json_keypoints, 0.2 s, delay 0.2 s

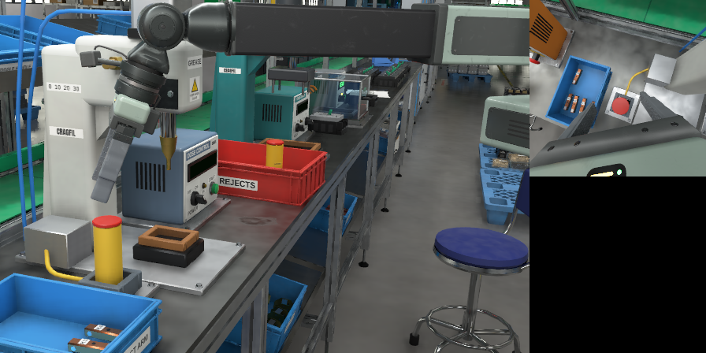R 262 894 187, 8 35 -93, 97 -23 0, 94. Camera -647 1094 460, 85 -45 -27, -46 -89 4
{"arm": {"points": [251.9, 851.3, 298.6, 206.3, 906.9, 187.0, 316.8, 880.9, 186.6]}}

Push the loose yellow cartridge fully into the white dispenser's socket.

{"arm": {"points": [252.3, 853.6, 332.4, 206.2, 907.2, 220.1, 316.7, 881.1, 219.7]}}
